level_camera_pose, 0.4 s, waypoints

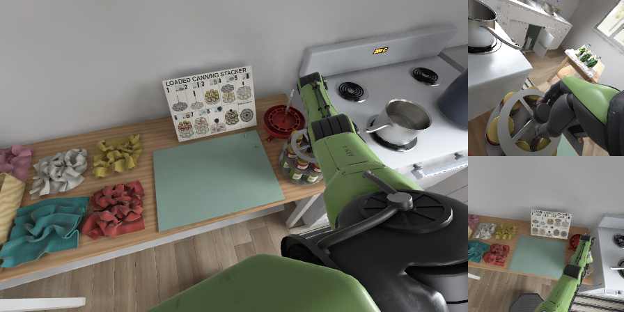R 320 661 519, -3 100 9, 65 9 -76, 50, tips 15 14 125, 23 79 126, 6 79 126, -10 40 65. Base. Head -25 57. Camera 886, 0 84 54, 100 0 0
R580665380497600509565509424050t500500500i500500500m500500500r500500500 B500500500 E500500

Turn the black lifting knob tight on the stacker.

R581665380493600506598508479050
